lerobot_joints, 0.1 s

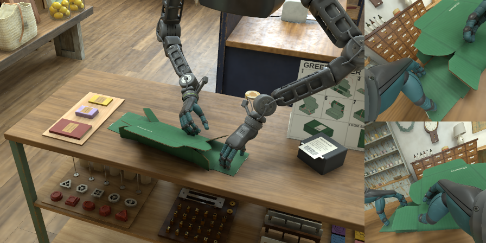R joints -6 18 -49 96 -55 -17 125, 406 77 898, 26 80 -54, 96 -18 20, 36, tips 15 21 124, 21 72 125, 4 72 125, -14 72 121. L joints 22 57 -64 105 19 -35 51, 452 233 857, 1 -6 -100, -96 30 -2, 83, tips 15 2 124, 21 -96 125, 4 -96 125, -12 -96 122. Torso joints 510. Base. Camera 1488 665 1776, -70 -44 -57, -53 85 1
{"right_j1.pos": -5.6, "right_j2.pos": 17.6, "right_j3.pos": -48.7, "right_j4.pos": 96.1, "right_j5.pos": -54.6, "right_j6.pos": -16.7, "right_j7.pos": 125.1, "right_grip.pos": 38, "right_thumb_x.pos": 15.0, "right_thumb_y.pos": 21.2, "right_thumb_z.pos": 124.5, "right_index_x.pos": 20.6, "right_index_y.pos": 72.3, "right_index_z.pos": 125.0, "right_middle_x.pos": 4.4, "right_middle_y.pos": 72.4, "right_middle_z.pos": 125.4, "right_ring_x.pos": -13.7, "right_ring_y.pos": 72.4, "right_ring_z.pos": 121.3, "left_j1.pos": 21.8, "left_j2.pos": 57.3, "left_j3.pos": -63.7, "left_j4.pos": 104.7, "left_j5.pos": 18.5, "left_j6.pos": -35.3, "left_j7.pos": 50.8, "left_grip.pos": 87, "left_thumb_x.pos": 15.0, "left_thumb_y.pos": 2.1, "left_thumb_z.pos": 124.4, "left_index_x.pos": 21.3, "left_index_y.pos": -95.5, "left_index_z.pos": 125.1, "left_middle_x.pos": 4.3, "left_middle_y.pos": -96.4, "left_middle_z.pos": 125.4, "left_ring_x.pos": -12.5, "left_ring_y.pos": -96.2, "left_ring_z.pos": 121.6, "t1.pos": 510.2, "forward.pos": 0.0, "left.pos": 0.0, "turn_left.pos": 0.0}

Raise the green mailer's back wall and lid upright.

{"right_j1.pos": -5.4, "right_j2.pos": 17.4, "right_j3.pos": -48.4, "right_j4.pos": 93.6, "right_j5.pos": -53.9, "right_j6.pos": -15.5, "right_j7.pos": 125.8, "right_grip.pos": 38, "right_thumb_x.pos": 15.0, "right_thumb_y.pos": 21.3, "right_thumb_z.pos": 124.5, "right_index_x.pos": 20.5, "right_index_y.pos": 72.4, "right_index_z.pos": 125.0, "right_middle_x.pos": 4.4, "right_middle_y.pos": 72.2, "right_middle_z.pos": 125.3, "right_ring_x.pos": -23.2, "right_ring_y.pos": 88.3, "right_ring_z.pos": 124.3, "left_j1.pos": 21.6, "left_j2.pos": 56.7, "left_j3.pos": -64.4, "left_j4.pos": 103.3, "left_j5.pos": 18.8, "left_j6.pos": -34.3, "left_j7.pos": 50.3, "left_grip.pos": 71, "left_thumb_x.pos": 14.1, "left_thumb_y.pos": -11.4, "left_thumb_z.pos": 125.6, "left_index_x.pos": 21.3, "left_index_y.pos": -95.6, "left_index_z.pos": 125.1, "left_middle_x.pos": 4.8, "left_middle_y.pos": -94.5, "left_middle_z.pos": 127.1, "left_ring_x.pos": -12.5, "left_ring_y.pos": -96.7, "left_ring_z.pos": 121.6, "t1.pos": 508.1, "forward.pos": 0.1, "left.pos": 0.0, "turn_left.pos": 0.0}
